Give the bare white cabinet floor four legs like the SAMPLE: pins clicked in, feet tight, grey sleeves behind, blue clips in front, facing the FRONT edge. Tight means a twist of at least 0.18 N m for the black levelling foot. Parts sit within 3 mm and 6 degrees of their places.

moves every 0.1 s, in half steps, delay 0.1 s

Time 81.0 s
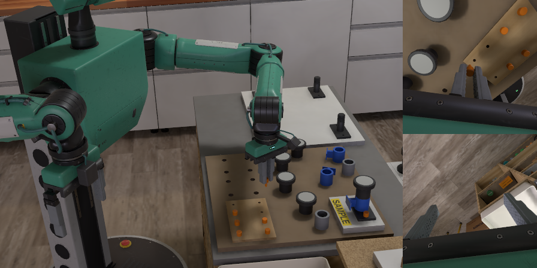C529 R434657456500600500546500589110e343613473 L536710563501600500417500444013e543659654

L535464597
L536470600e498482595
L535474602e492484596
L535476602e487488593
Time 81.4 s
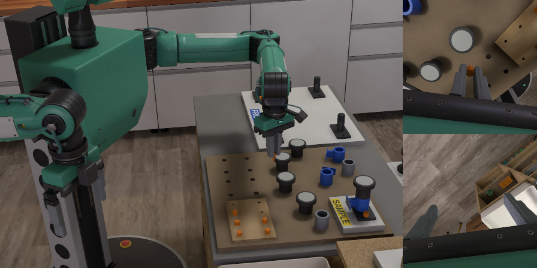C529 R434657456500600500546500589110e343613473 L544702585500600500417500445013e544655675

L536478600e483490589
L538480601e477492590
L537484603e472494592
L537488603e468494585
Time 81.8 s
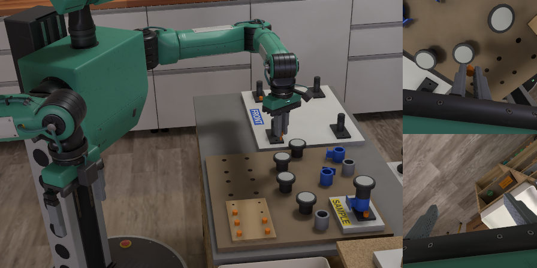C529 R434657456500600500546500589110e343613473 L552698606500600500417500445013e540653696

L537490603e465492584
L537490603
L537490603
L538492604
